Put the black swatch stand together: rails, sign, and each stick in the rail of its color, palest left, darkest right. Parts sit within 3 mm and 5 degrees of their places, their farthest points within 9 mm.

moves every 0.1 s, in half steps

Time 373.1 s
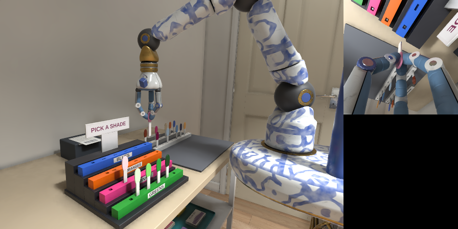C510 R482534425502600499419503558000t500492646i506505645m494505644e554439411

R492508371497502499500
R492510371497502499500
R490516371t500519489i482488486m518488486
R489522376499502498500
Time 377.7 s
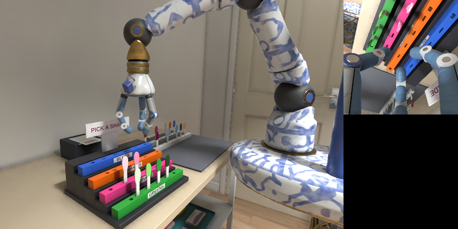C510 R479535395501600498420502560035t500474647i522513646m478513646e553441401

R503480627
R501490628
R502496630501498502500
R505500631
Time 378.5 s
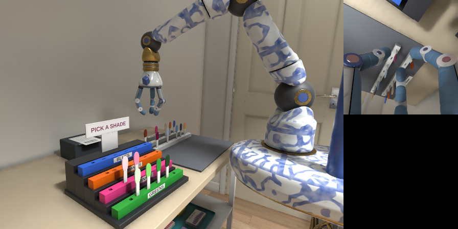C510 R482533449501600499418501557035t500474647i522513646m478513646e552441420

R504514629503498501500
R503520627503498501500
R504532623503498501500
R502542613
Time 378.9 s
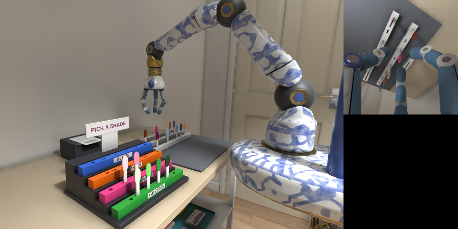C510 R484538476500600499417501556035t500474647i522513646m478513646e547447432

R502554585
R502562555501498502500e473536530
R499554526
R499538509
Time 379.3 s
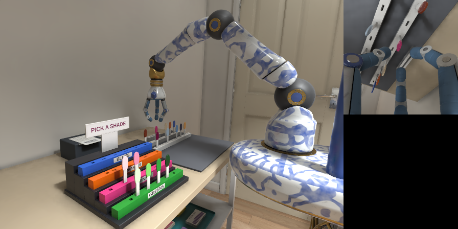C510 R485550489500600499416500555035t500474647i522513646m478513646e541455440

R501518502
R502506499
hold
hold
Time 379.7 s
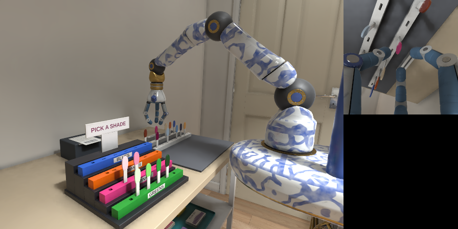C510 R485552489500600500416500555035t500474647i522513646m478513646e541456440

R499514498t500503500i499499500m502498500
R500528496t500505500i497498500m504497500
R500534496t500505500
R499532498t500505500i497498500m504498500
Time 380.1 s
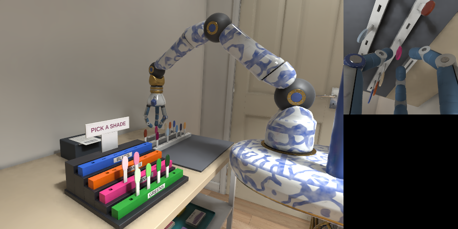C510 R485557488500600500416500555029t500478647i520511646m481511646e540457440

R500526500t500505500i496498500m504498500
R500518500t500505500m504498500
Rt500505500i496498500m504498500
Rt500505500i496498500m504498500
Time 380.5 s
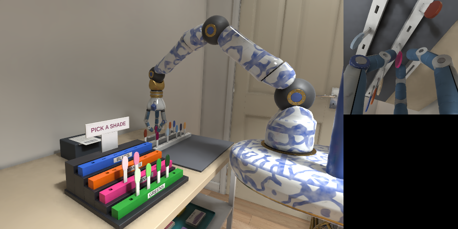C510 R485561488500600500416500555019t500484647i516509646m485509647e538459441

Rt500505500m504497500
Rt500505500i496498500m504497500
Rt500505500i496498500m504497500
Rt500505500i496498500m504498500
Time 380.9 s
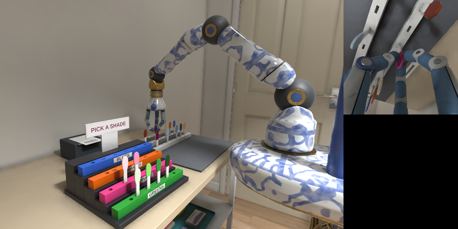C510 R485561488500600500416500555009t500490647i512507646m489506647e538459441

Rt500500499i496498500m501500500
R500498500t500505497i495497497m506496496
R500486500t500512493i487491491m514491490
R502470499t500519489i480487485m521487484
